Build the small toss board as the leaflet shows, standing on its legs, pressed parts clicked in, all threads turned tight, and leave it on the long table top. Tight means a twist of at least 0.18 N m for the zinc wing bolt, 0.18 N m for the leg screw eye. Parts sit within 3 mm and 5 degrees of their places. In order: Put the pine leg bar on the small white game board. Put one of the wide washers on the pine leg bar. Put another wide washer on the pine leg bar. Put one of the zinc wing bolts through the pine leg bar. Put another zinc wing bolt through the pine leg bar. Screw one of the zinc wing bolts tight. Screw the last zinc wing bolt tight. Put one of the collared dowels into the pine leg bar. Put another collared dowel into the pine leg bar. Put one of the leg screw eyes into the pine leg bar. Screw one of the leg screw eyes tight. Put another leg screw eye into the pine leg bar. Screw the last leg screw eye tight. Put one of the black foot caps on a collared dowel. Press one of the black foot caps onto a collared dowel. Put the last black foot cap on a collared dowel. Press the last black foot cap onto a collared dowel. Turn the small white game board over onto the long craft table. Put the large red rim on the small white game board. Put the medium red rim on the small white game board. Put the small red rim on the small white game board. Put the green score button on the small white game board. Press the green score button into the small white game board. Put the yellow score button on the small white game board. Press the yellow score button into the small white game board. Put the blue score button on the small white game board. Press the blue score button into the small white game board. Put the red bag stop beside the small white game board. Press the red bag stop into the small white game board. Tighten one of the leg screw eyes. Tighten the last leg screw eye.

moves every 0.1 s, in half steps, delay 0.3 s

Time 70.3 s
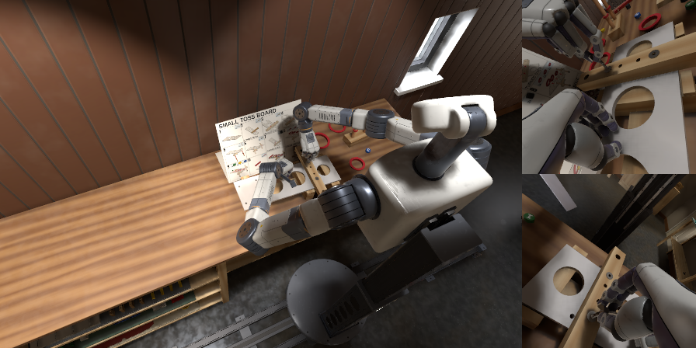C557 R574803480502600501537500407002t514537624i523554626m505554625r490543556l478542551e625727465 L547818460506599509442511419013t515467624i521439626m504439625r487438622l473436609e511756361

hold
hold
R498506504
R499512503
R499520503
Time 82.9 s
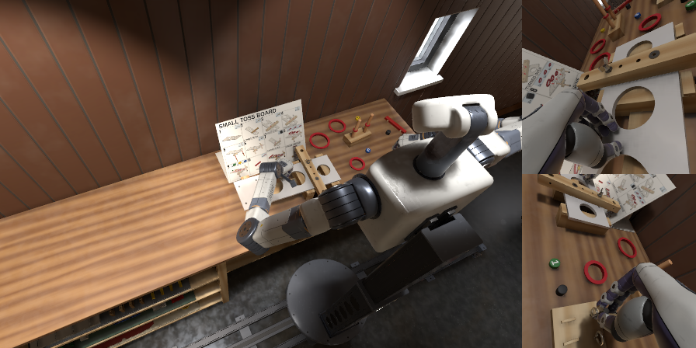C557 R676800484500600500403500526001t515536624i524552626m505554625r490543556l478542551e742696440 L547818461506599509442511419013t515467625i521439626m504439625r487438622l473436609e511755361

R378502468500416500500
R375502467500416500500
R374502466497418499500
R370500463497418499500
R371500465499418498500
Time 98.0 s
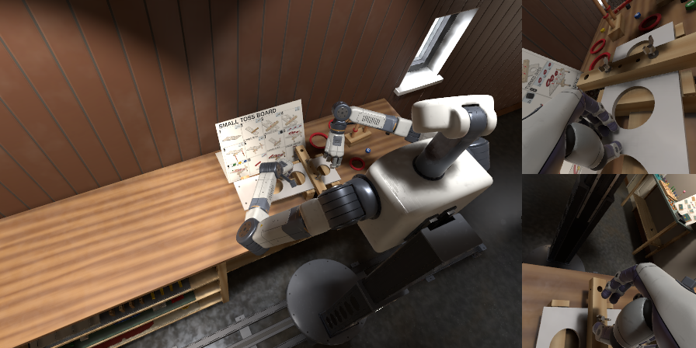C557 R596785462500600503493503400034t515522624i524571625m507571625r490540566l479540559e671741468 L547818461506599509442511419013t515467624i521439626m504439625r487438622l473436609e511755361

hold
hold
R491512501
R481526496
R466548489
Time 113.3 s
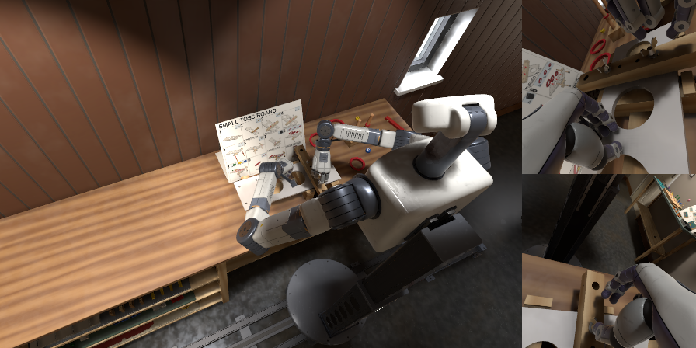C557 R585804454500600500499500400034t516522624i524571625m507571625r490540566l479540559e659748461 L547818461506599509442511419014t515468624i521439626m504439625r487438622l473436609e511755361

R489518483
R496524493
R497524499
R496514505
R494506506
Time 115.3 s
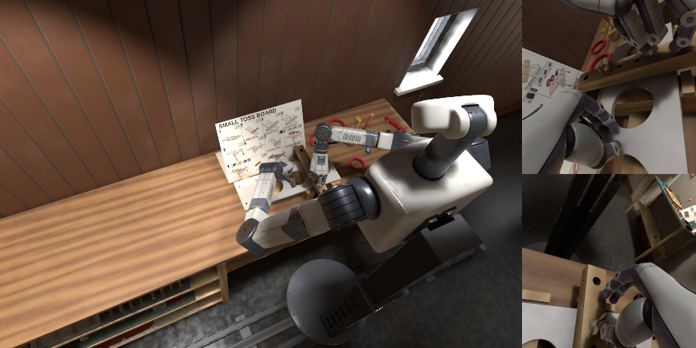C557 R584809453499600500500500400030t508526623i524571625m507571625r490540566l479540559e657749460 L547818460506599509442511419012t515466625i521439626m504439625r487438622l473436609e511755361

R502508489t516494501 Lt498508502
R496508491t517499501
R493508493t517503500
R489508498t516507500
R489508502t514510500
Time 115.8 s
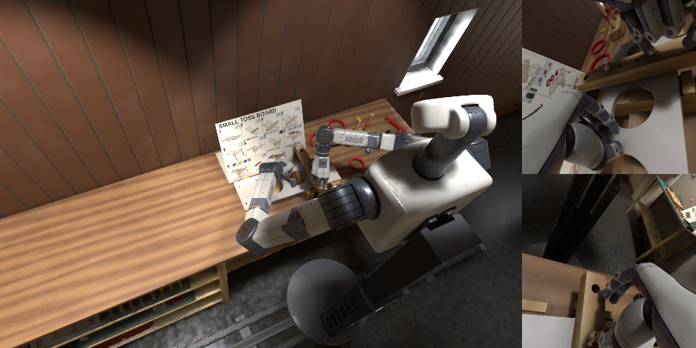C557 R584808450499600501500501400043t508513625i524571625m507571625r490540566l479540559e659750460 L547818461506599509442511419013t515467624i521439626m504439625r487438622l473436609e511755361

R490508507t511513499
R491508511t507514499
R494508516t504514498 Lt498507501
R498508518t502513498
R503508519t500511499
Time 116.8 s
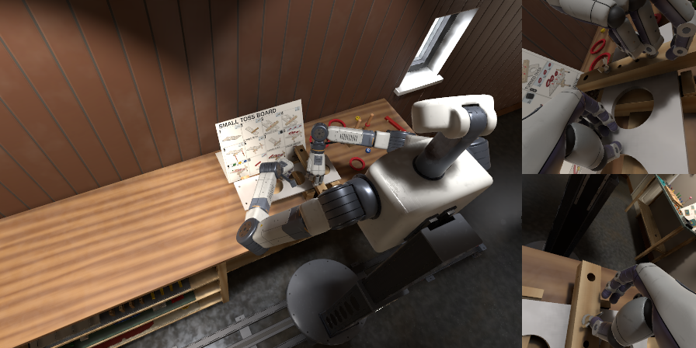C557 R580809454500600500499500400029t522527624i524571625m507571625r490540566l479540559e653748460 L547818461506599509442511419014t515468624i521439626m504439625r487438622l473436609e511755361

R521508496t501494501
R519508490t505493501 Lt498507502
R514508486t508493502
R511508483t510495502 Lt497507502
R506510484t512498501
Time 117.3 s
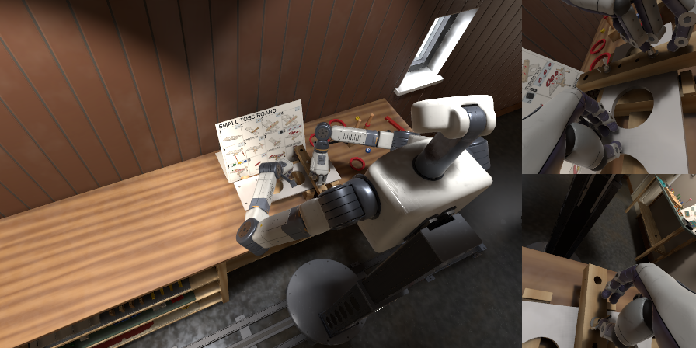C557 R584809454499600500499500400028t510528623i524571625m507571625r490540566l479540559e657749461 L547818461506599509442511419013t515467624i521439626m504439625r487438622l473436609e511755361

R501510483t514501501
R496510486t515505500
R491510489t515509500
R487510494t513513499
R487510499t511515498
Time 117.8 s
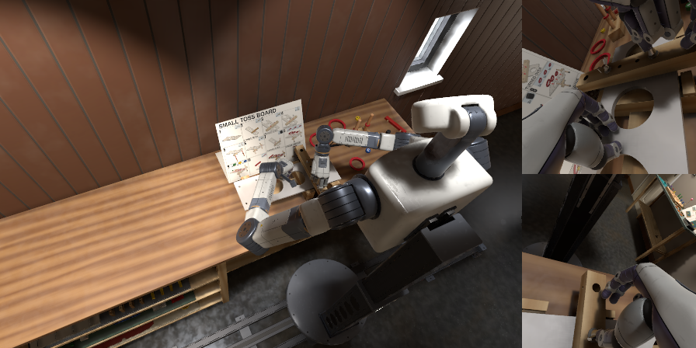C557 R584808450499600501499501400042t509514625i524571625m507571625r490540566l479540559e659750460 L547818461506599509442511419013t515467624i521439626m504439625r487438622l473436609e511755361

R489510505t507518498
R489510509t504519497
R492510513t501519497
R497510517t499517497 Lt498506501
R503510515t497515498
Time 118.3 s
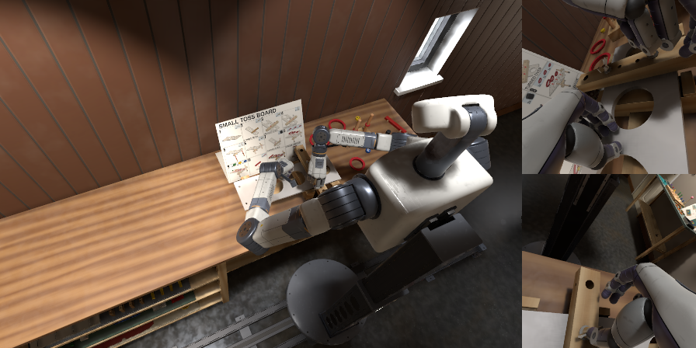C557 R581809450500600501499501400042t522514625i524571625m507571625r490540566l479540559e655750459 L547818461506599509442511419014t515468625i521439626m504439625r487438622l473436609e511755361

R507508514t495512498
R512508511t494508499 Lt499506501
R516508509t494505499
R518508502t495501500
R519508497t497498501
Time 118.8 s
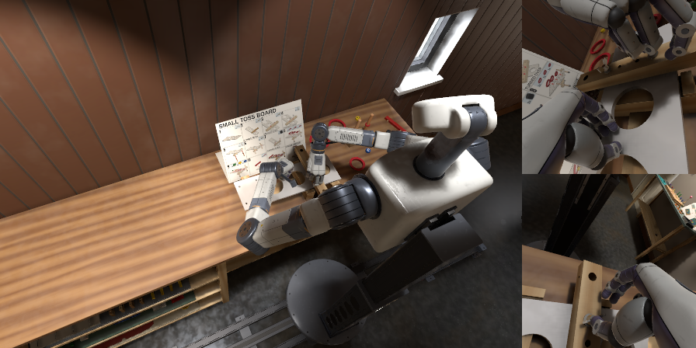C557 R581809454500600501499501400028t522529623i524571625m507571625r490540566l479540559e654749460 L547818461506599509442511419014t515468624i521439626m504439625r487438622l473436609e511755361

R518508491t499496501
R516508485t502496501
R512508482t505496501
R508508480t508498501
R504510481t511500501
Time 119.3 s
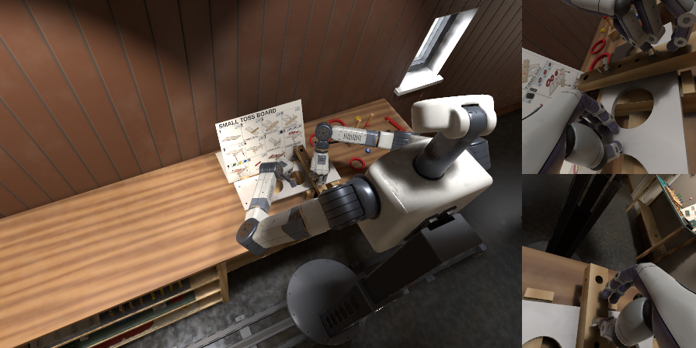C557 R584809455499600501499501400027t510529623i524571625m507571625r490540566l479540559e658749461 L547818461506599509442511419013t515467624i521439626m504439625r487438622l473436609e511755361

R497510481t512504500
R492510484t513507500
R488510486t513511499
R486510493t511515499
R484510498t509518498
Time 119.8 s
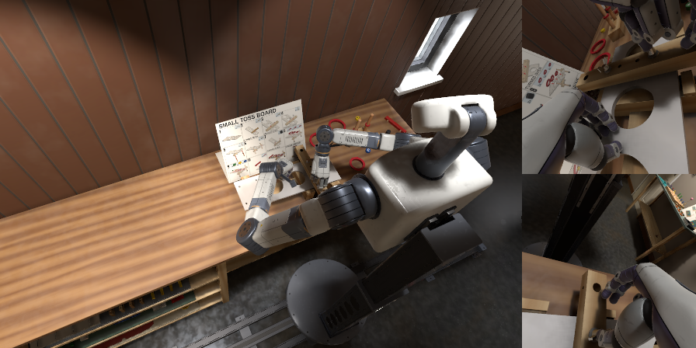C557 R584809450499600501499501400041t509515625i524571625m507571625r490540566l479540559e659750459 L547818461506599509442511419013t515468624i521439626m504439625r487438622l473436609e511755361

R487510506t506520498
R489510509t502521497
R493510512t499520497
R497510514t497519497
R503510515t495516497
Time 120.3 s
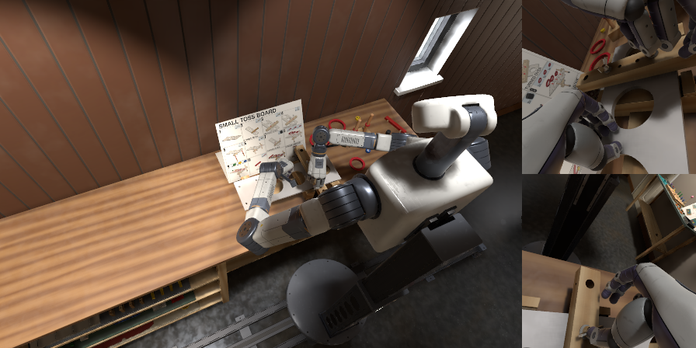C557 R581809451500600502499502400041t522515625i524571625m507571625r490540566l479540559e655750459 L547818461506599509442511419014t515468624i521439626m504439625r487438622l473436609e511755361

R507510514t493513497
R511510509t493509498
R515508504t493505499
R518508498t494502500
R518508495t497499501
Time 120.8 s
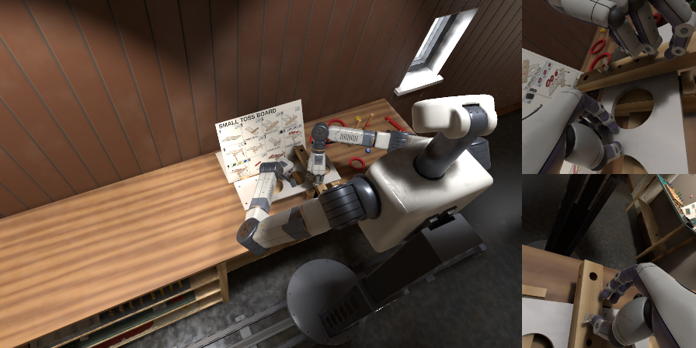C557 R581809455500600501499501400026t521530623i524571625m507571625r490540566l479540559e654749460 L547818461506599509442511419014t515468624i521439626m504439625r487438622l473436609e511755361

R517508489t500498501 Lt499505501
R514508486t503496501
R511510488t506497501
Rt508498501 Lt498506502
Rt510500501 Lt498506502
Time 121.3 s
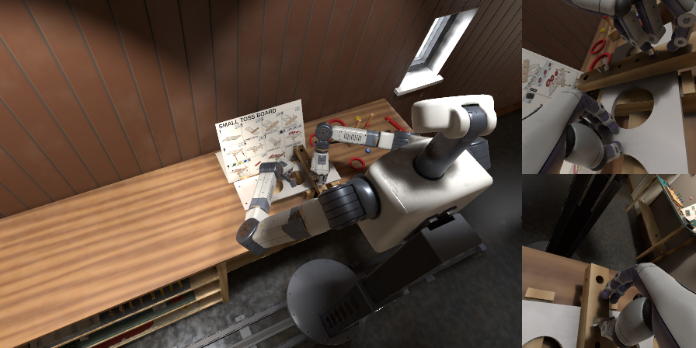C557 R584809455499600501499501400027t509529623i524571625m507571625r490540566l479540559e658749460 L547818461506599509442511419013t515467624i521439626m504439625r487438622l473436609e511755361

R507510500t512500501
Rt513500501
R508510497t515501500
R508510490t516501500
R506512484t516501500
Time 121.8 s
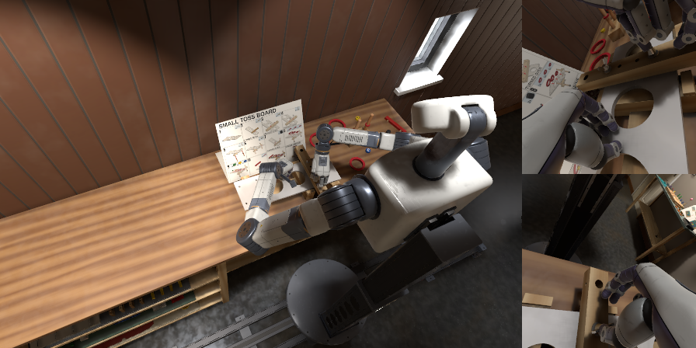C557 R585809453499600501499501400033t508523624i524571625m507571625r490540566l479540559e659750460 L547818461506599509442511419013t515467624i521439626m504439625r487438622l473436609e511755361

R502512482t517504500
R499510484t517507499 Lt498507501
R494512487t516511499
R490512492t514515498
R489510498t512518498
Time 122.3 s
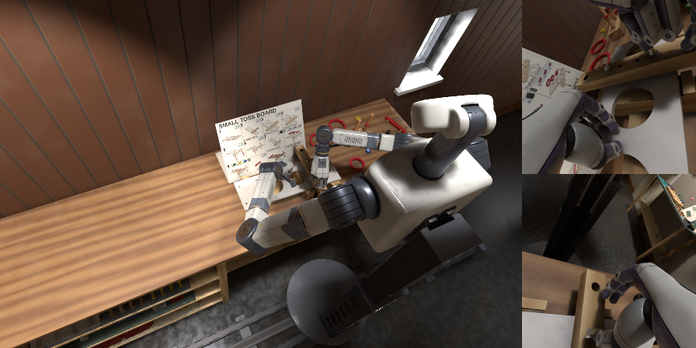C557 R584809450499600501500501400042t513514625i524571625m507571625r490540566l479540559e658750459 L547818461506599509442511419013t516467624i521439626m504439625r487438622l473436609e511755361

R489510502t508520498 Lt498506502
R490512507t505521497
R493512512t503521497
R498512516t501520497
R503512515t499517497
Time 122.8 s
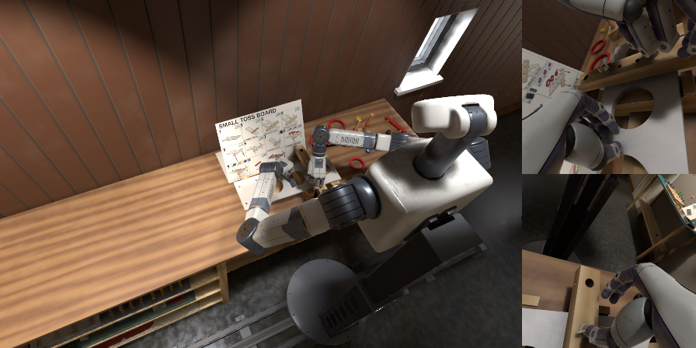C557 R580809451500600502499502400041t524515625i524571625m507571625r490540566l479540559e655750459 L547818461506599509442511419014t515468624i521439626m504439625r487438622l473436609e511755361

R509512513t497513498
R514512510t495510498
R517512508t493506499
R521510503t493503499
R521510496t495500500e521500503
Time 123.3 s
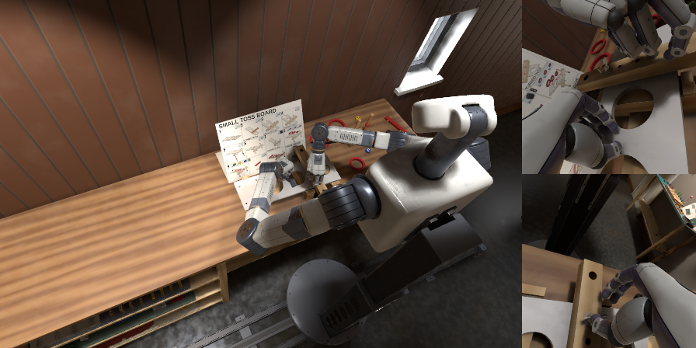C557 R581809455500600501499501400026t523530623i524571625m507571625r490540566l479540559e653749460 L547818461506599509442511419013t515467625i521439626m504439625r487438622l473436609e511755361

R517510493t498497501
Rt501497501
R506510498t504496501 Lt498507501
Rt505495501
Rt506495502
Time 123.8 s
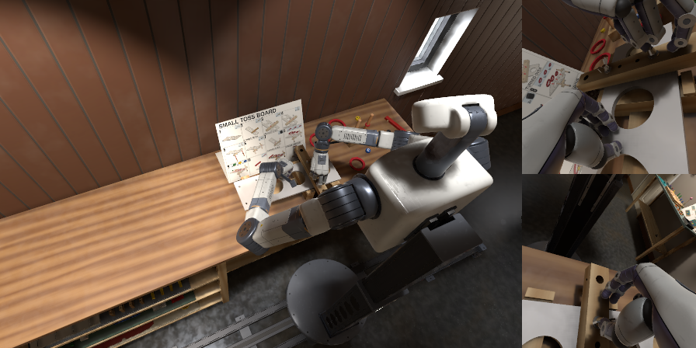C557 R584809455499600501499501400026t510530623i524571625m507571625r490540566l479540559e657749461 L547818461506599509442511419013t515467625i521439626m504439625r487438622l473436609e511755361

Rt507494502 Lt499508501
R505506504t508493502
R505500504t509492502
R505492504t509492502
R502482503t508496501
R501480502t505500500
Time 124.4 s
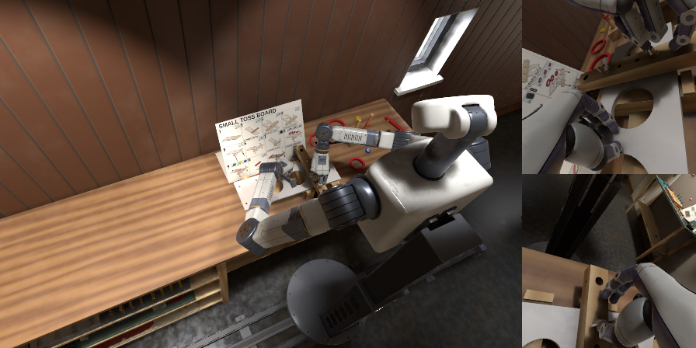C557 R585809454499600500499500400030t512526624i524571625m507571625r490540566l479540559e658749461 L547818461506599509442511419013t515467624i521439626m504439625r487438622l473436609e511755361

R500484500t502502499
Rt496503499
Rt495503499 Lt499506501
R498502504t495502500
Lt498506502
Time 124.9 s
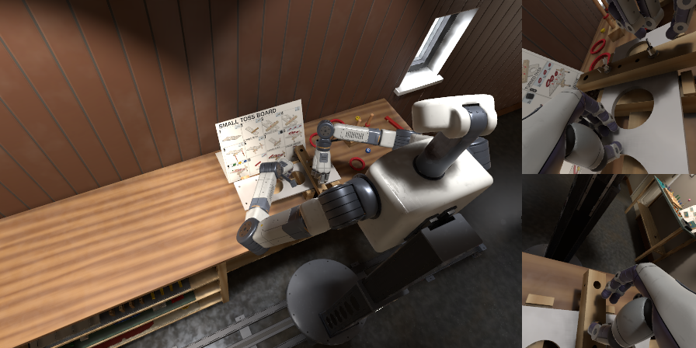C557 R585805454500600500499500400037t521519625i524571625m507571625r490540566l479540559e659748462 L547818461506599509442511419014t515468624i521439626m504439625r487438622l473436609e511755361

Rt499501500
R496502491
R497502473
R495506467 Lt499506501
R497514478
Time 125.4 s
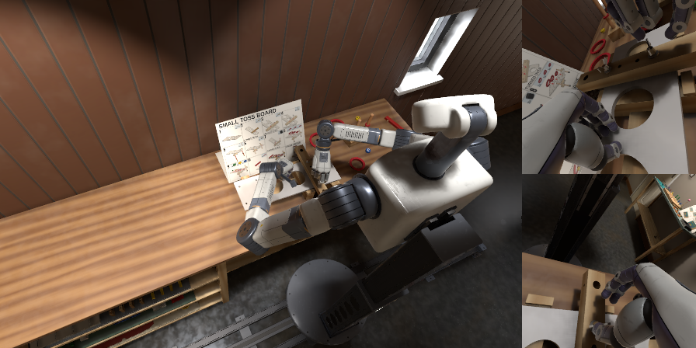C557 R585805454500600500499500400034t515522625i524571625m507571625r490540566l479540559e659748462 L547818461506599509442511419014t515468624i521439626m504439625r487438622l473436609e511755361

R498522489
R499524498
R497518502
R494510502
R488504501
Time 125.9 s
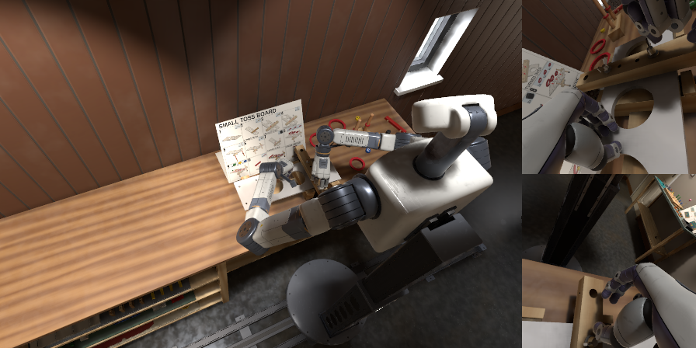C557 R585808448500600500499500400034t515522624i524571625m507571625r490540566l479540559e659750460 L547818461506599509442511419013t515468624i521439626m504439625r487438622l473436609e511755361

R484502501 Lt499505502
R479500504
R481502510
R482502517
R484502523t496498500
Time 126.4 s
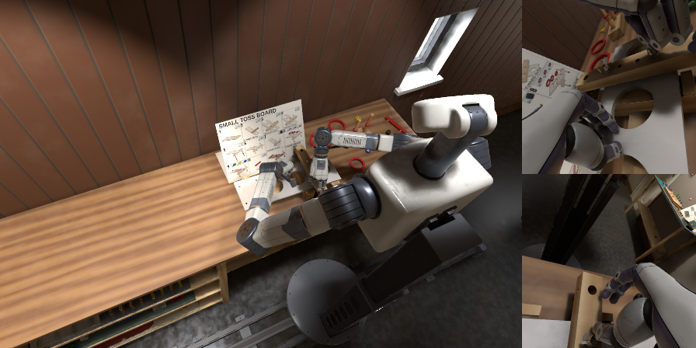C557 R583809448500600500499500400034t515522624i524571625m507571625r490540566l479540559e657750459 L547818461506599509442511419013t515467624i521439626m504439625r487438622l473436609e511755361

R489502527t494497500 Lt499506501
R494502528t492494501
R502504528t492491501
R509504528t493489501
R517504522t496488501
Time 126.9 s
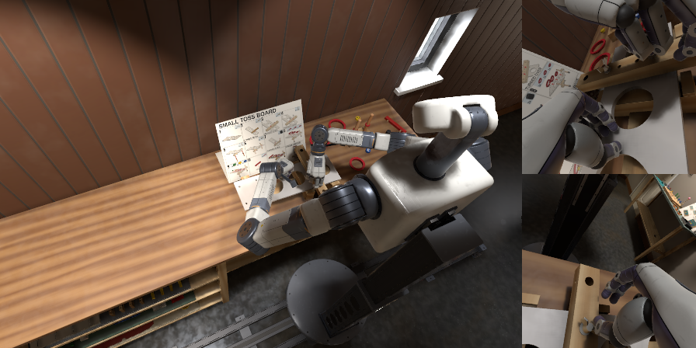C557 R580809452500600500499500400027t519529623i524571625m507571625r490540566l479540559e653749459 L547818461506599509442511419013t515467625i521439626m504439625r487438622l473436609e511755361

R522504512t500491501 Lt499507501
R522502500t502495501
R519502492t504499501
R516502487t506501500
R509502482t507503500
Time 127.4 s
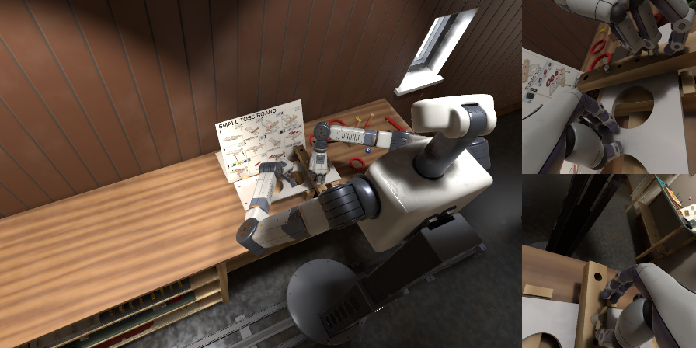C557 R583809455500600500499500400039t509517624i524571625m507571625r490540566l479540559e655749461 L547818461506599509442511419013t516467624i521439626m504439625r487438622l473436609e511755361

R504502481t507505500
R497502481t506507500
R490502481t505509499
R483502482t503511499 Lt498506502
R480500487t501512499
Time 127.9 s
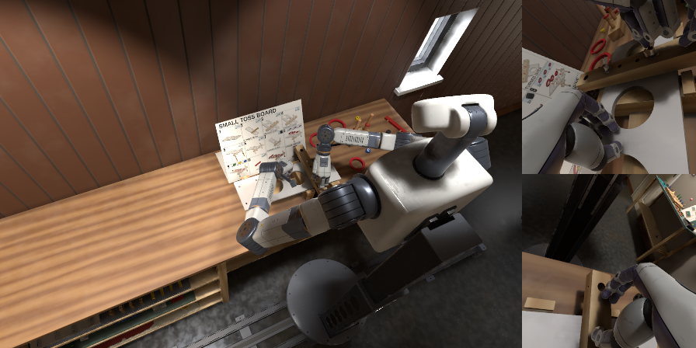C557 R586809452500600500499500400042t514514625i524571625m507571625r490540566l479540559e660750460 L547818461506599509442511419014t516468624i521439626m504439625r487438622l473436609e511755361

R474500493t499511499
R473500503t497508499
R474500512t495505499
R479500519t494501499 Lt499506501
R482500524t493498500
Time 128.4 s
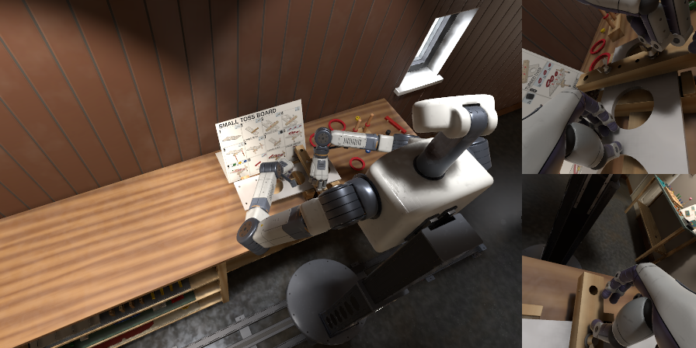C557 R583810448501600500499500400031t520525624i524571625m507571625r490540566l479540559e657751459 L547818461506599509442511419014t515468625i521439626m504439625r487438622l473436609e511755361

R490502528t494495501
R497502528t494492501
R506502527t496490501
R513502523t498489502
R518504517t500490502
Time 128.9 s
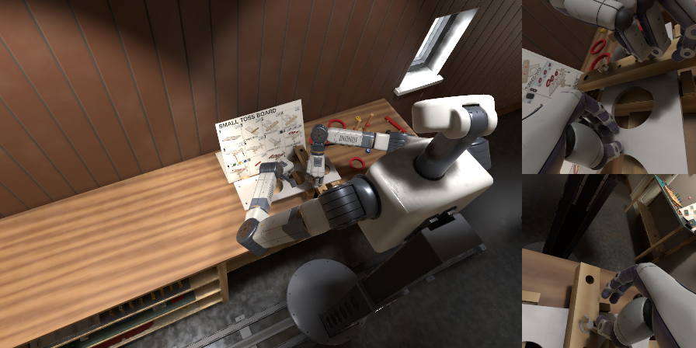C557 R580809452500600500499500400025t515531623i524571625m507571625r490540566l479540559e653749459 L547818461506599509442511419013t515467624i521439626m504439625r487438622l473436609e511755361

R520502508t502492501
R521502498t503494501
R518502491t505497500 Lt499507501
R514502486t506500500
R507502481t506502500
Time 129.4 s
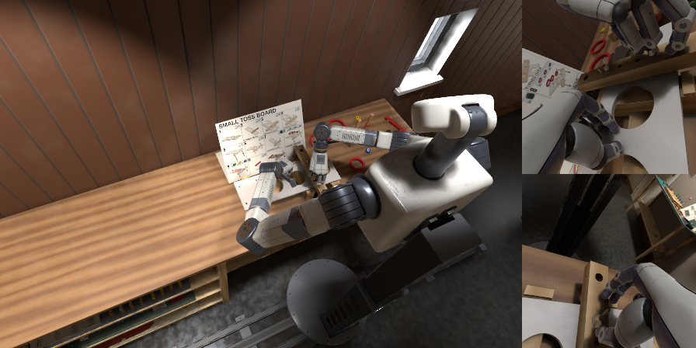C557 R584809455500600500499500400037t510519624i524571625m507571625r490540566l479540559e656749460 L547818461506599509442511419013t515467624i521439626m504439625r487438622l473436609e511755361

R501502480t506504500
R494502480t505506500
R487502480t504508500
R480502484t502510499 Lt498506502
R477500491t500511499
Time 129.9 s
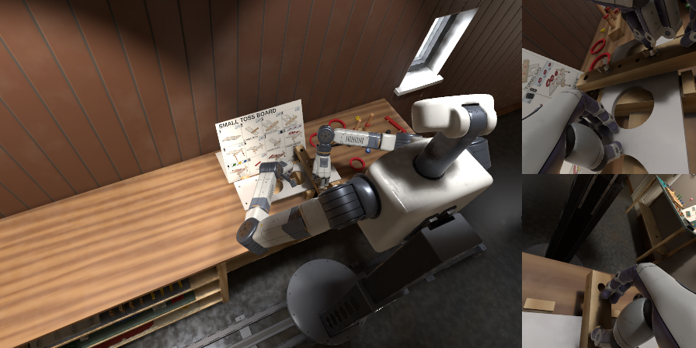C557 R586810451500600500499500400041t515515625i524571625m507571625r490540566l479540559e660750459 L547818461506599509442511419014t516468624i521439626m504439625r487438622l473436609e511755361

R474500498t498510499
R473500506t496508499 Lt499505501
R474500515t495505499
R477500520t493502499
R485500524t492499500
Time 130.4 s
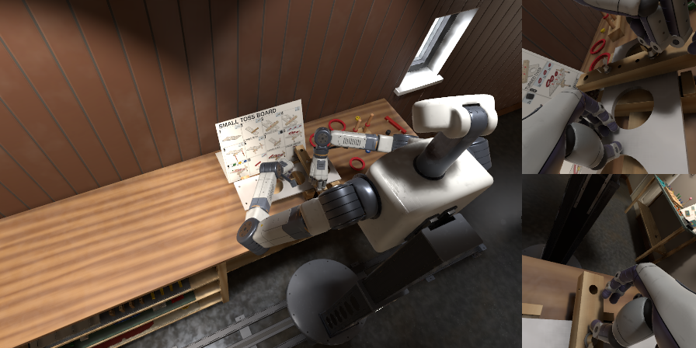C557 R583810449501600500499500400032t521525624i524571625m507571625r490540566l479540559e657751458 L547818461506599509442511419014t515468625i521439626m504439625r487438622l473436609e511755361

R492502527t492496501
R500502529t493493501
R507502524t495490501
R514504522t498489501 Lt499506502
R519504514t500489501
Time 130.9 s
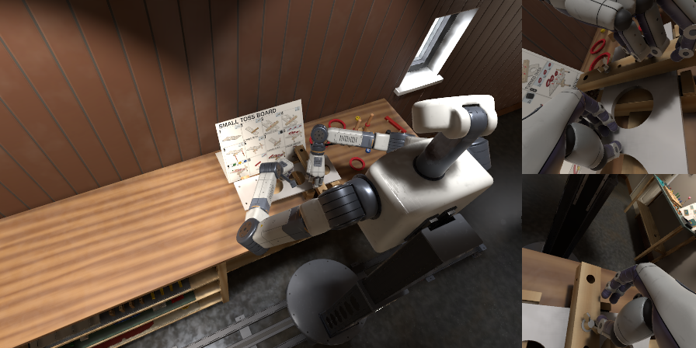C557 R580810453500600500499500400024t515532623i524571625m507571625r490540566l479540559e653749459 L547818461506599509442511419013t515467624i521439626m504439625r487438622l473436609e511755361

R521502506t502491501
R519500497t504494501
R518502491t506497501
R512502485t507500501e518502502 Lt499507501
R504502481t507502501
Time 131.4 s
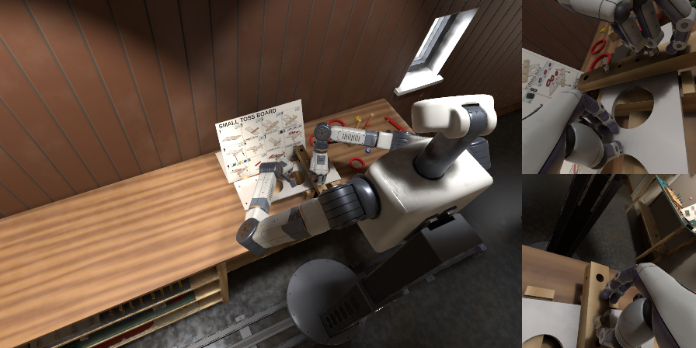C557 R584810455500600500499500400037t509519624i524571625m507571625r490540566l479540559e656749460 L547818461506599509442511419013t515467625i521439626m504439625r487438622l473436609e511755361

R498502479t506505500
R491502479t505507500
R485502481t504509500
R478500486t502511499
R474500493t499511499
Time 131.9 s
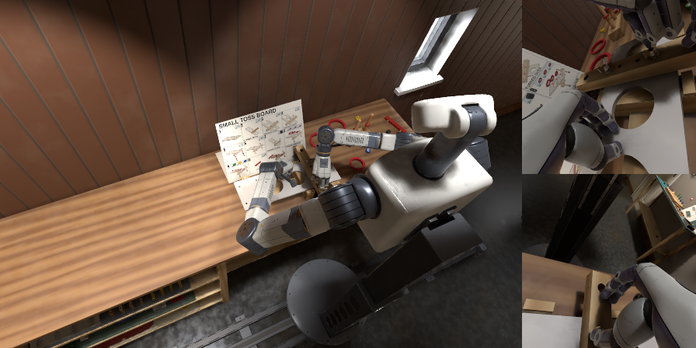C557 R586810451500600500499500400042t516514625i524571625m507571625r490540566l479540559e660750460 L547818461506599509442511419014t516468624i521439626m504439625r487438622l473436609e511755361

R472500502t497510499
R473500510t495507499 Lt499505501
R478500517t494504499
R481500522t492500499
R488502525t492497500
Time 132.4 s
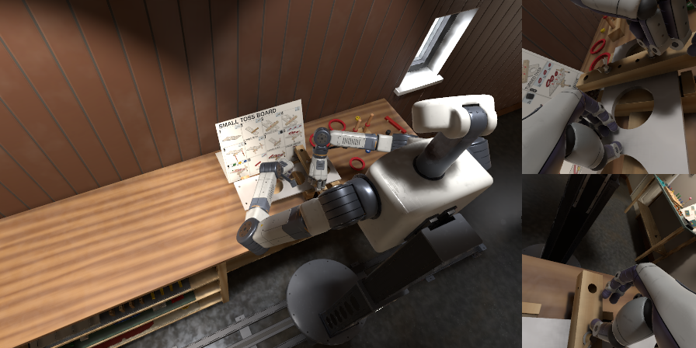C557 R582810449501600500499500400030t521526625i524571625m507571625r490540566l479540559e656751459 L547818461506599509442511419014t515468624i521439626m504439625r487438622l473436609e511755361

R496502527t493494500
R504502528t495491501
R512502526t497490501
R516504521t499489502
R519504511t502490501 Lt498506502
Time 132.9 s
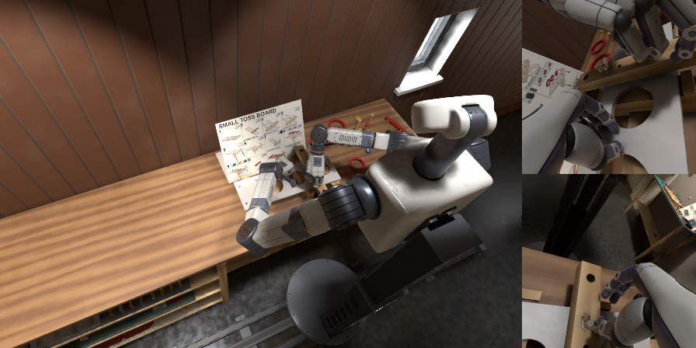C557 R580810453500600500499500400025t513531623i524571625m507571625r490540566l479540559e653749460 L547818461506599509442511419013t515467624i521439626m504439625r487438622l473436609e511755361

R521502503t504493501
R516502499t505496501
Rt506499501
R500502500t506501501
Rt505504500 Lt499506501
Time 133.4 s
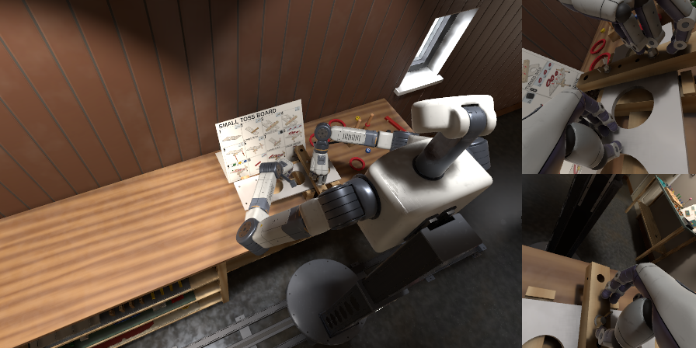C557 R585810455500600500499500400038t510518624i524571625m507571625r490540566l479540559e657749461 L547818461506599509442511419013t515467624i521439626m504439625r487438622l473436609e511755361

Rt504505500
Rt503507499
Rt503507499
Rt502508499
R498500501t501507499
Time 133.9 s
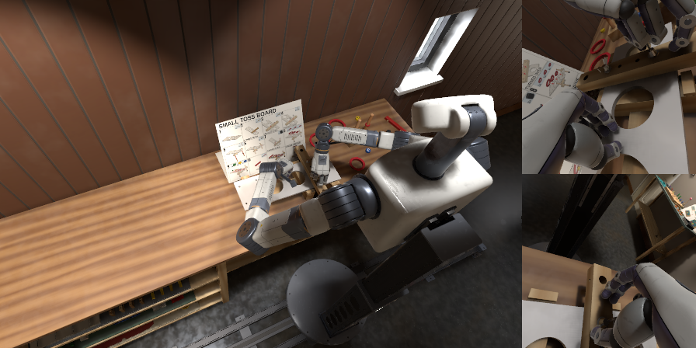C557 R585810455500600500499500400040t516516625i524571625m507571625r490540566l479540559e658749461 L547818461506599509442511419013t515467624i521439626m504439625r487438622l473436609e511755361

Rt500507499
Rt500507499
Rt499507499
hold
hold
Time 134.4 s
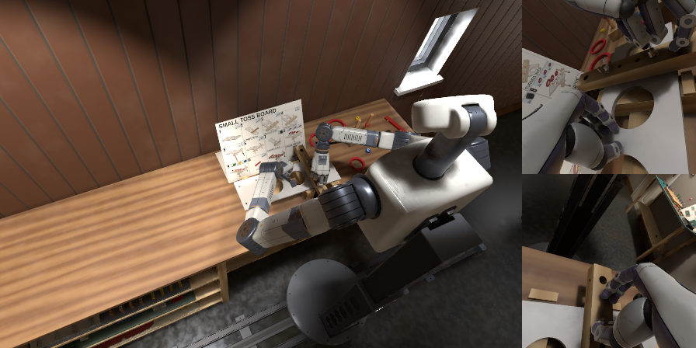C557 R585810455500600500499500400035t517521624i524571625m507571625r490540566l479540559e658749461 L547818461506599509442511419014t515468624i521439626m504439625r487438622l473436609e511755361

Rt499505500
Rt499503500i500498500m500499501
R498502501500498500500t499502500i500491500m500491501
R498502504t501515496i499493498m499494498r500500499l500500499
R496502505500496500500t503532489i498487496m499488494r500500497l500500497
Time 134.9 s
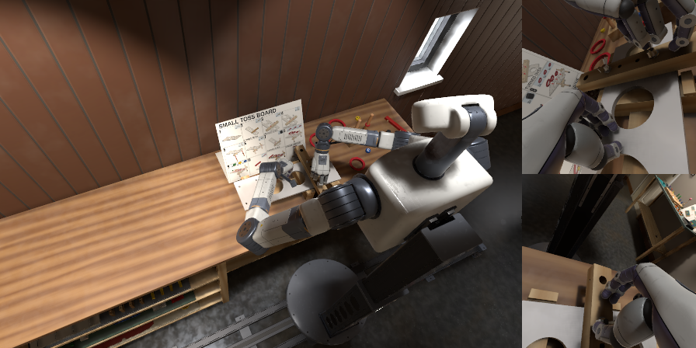C557 R585810455500600500499500400033t516523625i524571625m507571625r490540566l479540559e658749461 L547818461506599509442511419014t515468624i521439626m504439625r487438622l473436609e511755361

R494502506500494500500t505546477i498482492m499484490
R495500503499494498500m499486493r500500497
R495498503500494500500t502527484i498486495m499488496r500500497l501501498
R494500506500494500500t502521488l501501498 Lt498505501
R495502511500494500500t501513494i498485495m500494499r500500497l501501498
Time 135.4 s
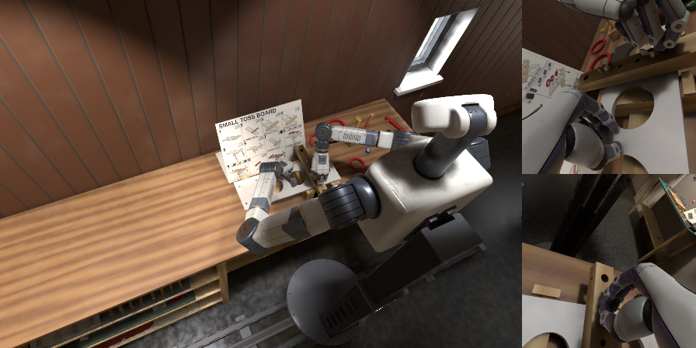C557 R585810456500600500502500400000t519549616i523557622m506555619r490540563l479540557e657749461 L547818461506599509442511419014t515468624i521439626m504439625r487438622l473436609e511755361

R496502512500494500500t500511495i499484495m501495499l500500498
R496504512500494500500t500509496i499484495m501497500r500501497l500500498
R496504512500494500500t499503499i498487496m500498500l500500498
R496506515502494499500t497497502i499491497m500501501r500501498l500501498 Lt499507502
R497506517502506499500t497492504i499493498m500503502r500501498
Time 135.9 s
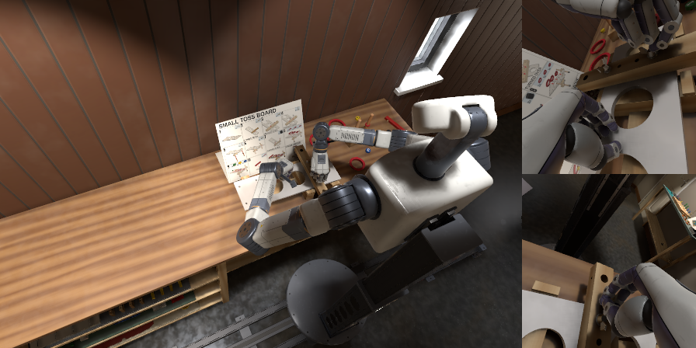C557 R585810456500600500508500400000t519555616i523560624m505550620r490540559l479541553e655748461 L547818460506599509442511419013t515467624i521439626m504439625r487438622l473436609e511755361

R497506514500524500500t497489505i499495499m501505503
R497508509500556500500t496487506i499497500m501504503r499501499
R498508504499588498500i499497500r499502500
R500506500500608500500t498493503i500499500m500502501r500501501l500500501
R498506501500614500500t498492503r500500502l500499502
